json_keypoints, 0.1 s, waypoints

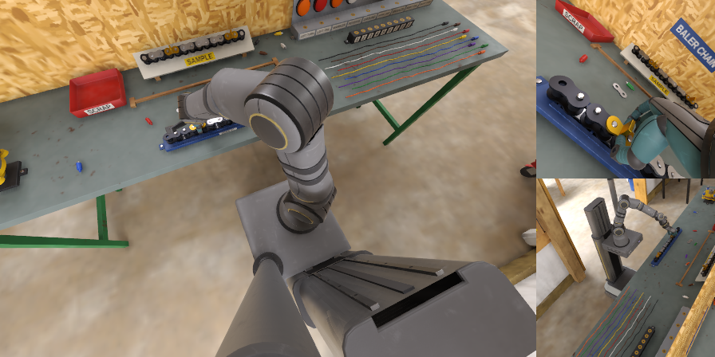R 465 216 45, 1 8 -100, 100 -3 1, 8, tips 15 24 90, 15 52 92, 6 38 53. Base. Camera -9 138 578, 34 -14 -93, -37 -93 0
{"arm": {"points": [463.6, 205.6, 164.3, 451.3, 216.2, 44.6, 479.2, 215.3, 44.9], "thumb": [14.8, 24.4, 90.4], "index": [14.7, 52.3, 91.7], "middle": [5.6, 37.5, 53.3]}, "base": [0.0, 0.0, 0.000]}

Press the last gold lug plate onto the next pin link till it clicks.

{"arm": {"points": [463.5, 205.7, 149.4, 454.8, 215.8, 29.7, 474.8, 215.3, 29.9], "thumb": [17.9, 49.4, 75.9], "index": [20.7, 29.3, 73.8], "middle": [5.6, 37.1, 53.1]}, "base": [0.0, -0.3, 0.000]}
